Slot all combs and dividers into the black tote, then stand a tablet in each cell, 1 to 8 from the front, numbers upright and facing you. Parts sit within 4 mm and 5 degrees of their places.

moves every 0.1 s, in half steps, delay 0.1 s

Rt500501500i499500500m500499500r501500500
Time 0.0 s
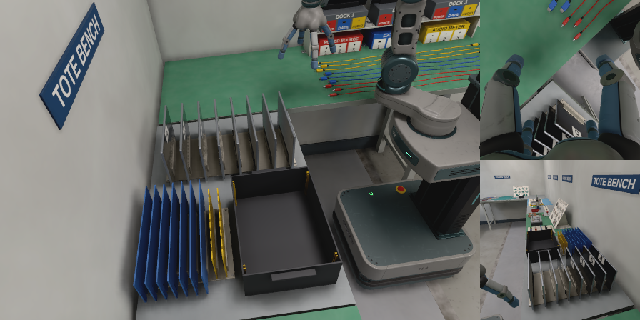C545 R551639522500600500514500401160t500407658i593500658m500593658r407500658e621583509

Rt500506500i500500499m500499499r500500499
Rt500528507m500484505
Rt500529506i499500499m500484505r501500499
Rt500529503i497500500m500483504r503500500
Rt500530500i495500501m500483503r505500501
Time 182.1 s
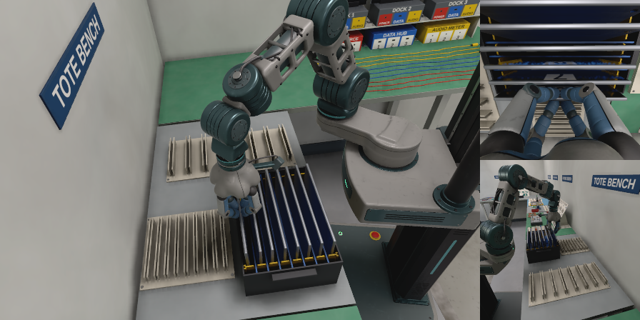C545 R493660371503600500439502421010t500486657i514500657m500515657r485500657e538568419

Rm498477486r523501486
R500500500t500511495i484500491m498482490r518500490
Rt500504498i494500497m499494497r506500497
R500500500t500499500i501500500m500501500r499500500
Rt500497500i503500500m500503500r497500500
R500502500t500496500i504500500m500504500r496500500
R500502500
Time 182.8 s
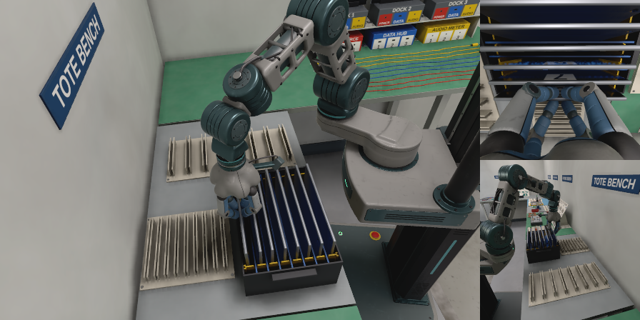C545 R493660371503600500439502421015t500483657i517500657m500517657r483500657e538568419

Rt500497500i503500500
R500498500
R502496501m500501500r499500500
R502494501t500499500i501500500
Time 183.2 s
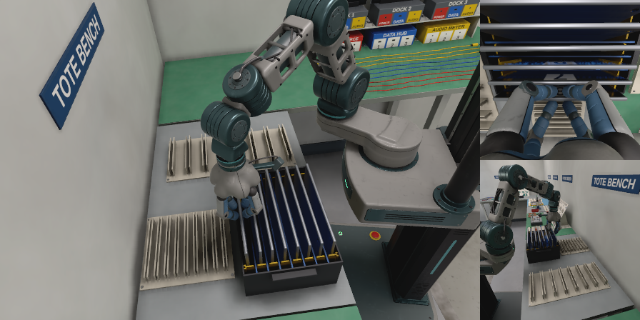C545 R493660371503600500439502421021t500480657i520500657m500520657r480500657e538568419

R503494500t500499500m500501500r499500500
R503494500
R502494501
R502494501
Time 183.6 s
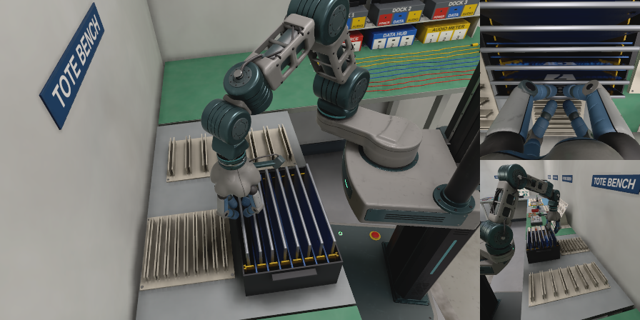C545 R494659371503600500439502421023t500479657i521500657m500521657r479500657e538567420

R502492501
R500490500
R500488500
R500484500
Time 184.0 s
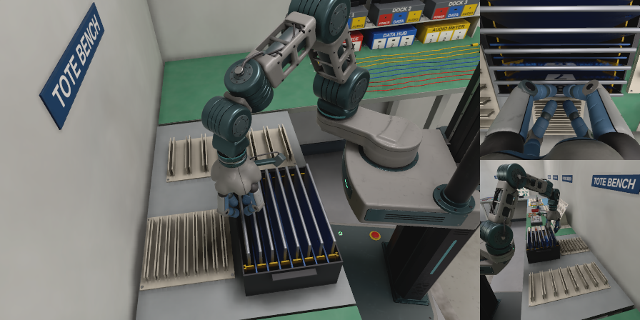C545 R494657371503600500439502421023t500479657i521500657m500521657r479500657e539567420

R503478500i501500500
R503466500
R504458501
R513448502
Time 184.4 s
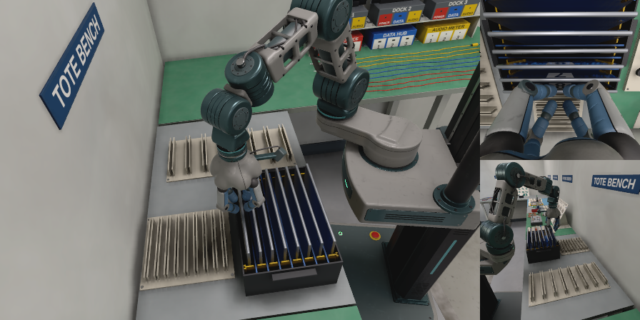C545 R494651371503600500439502421023t500479657i521500657m500521657r479500657e541565421

R527442504502500501500
R538438505
R544440507500500500500
R538452505
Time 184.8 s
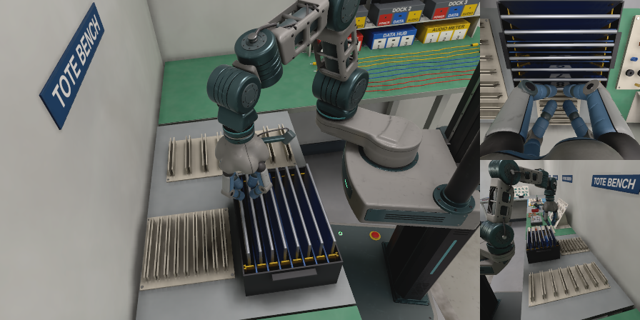C545 R500639372502600500439501421023t500479657i521500657m500521657r479500657e547561426

R527466504
R513484502
hold
R500500500
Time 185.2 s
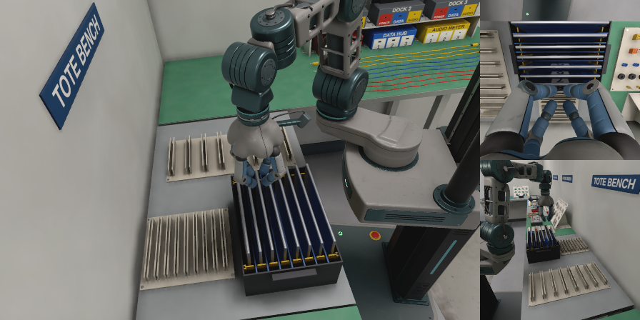C545 R505633373502600500439501421023t500479657i521500657m500521657r479500657e549560428

hold
hold
hold
hold
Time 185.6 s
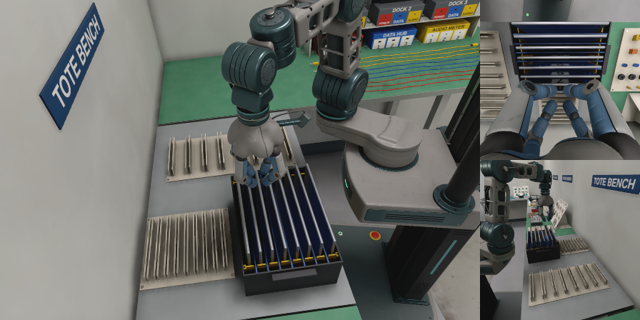C545 R505633373502600500439502421023t500479657i521500657m500521657r479500657e549560428

hold
hold
hold
hold
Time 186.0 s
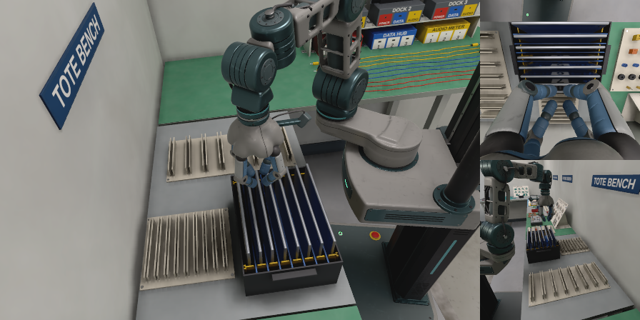C545 R505633373502600500439502421023t500479657i521500657m500521657r479500657e549560428

hold
hold
hold
hold
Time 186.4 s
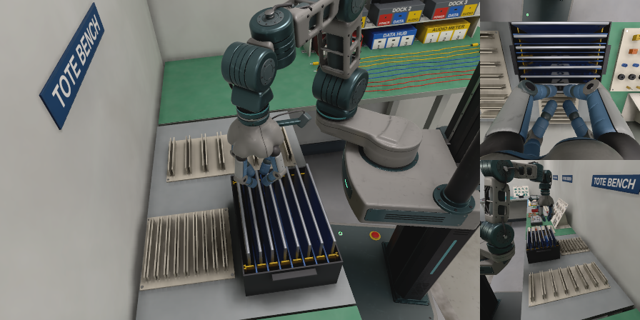C545 R505633373502600500439502421023t500479657i521500657m500521657r479500657e549560428

done
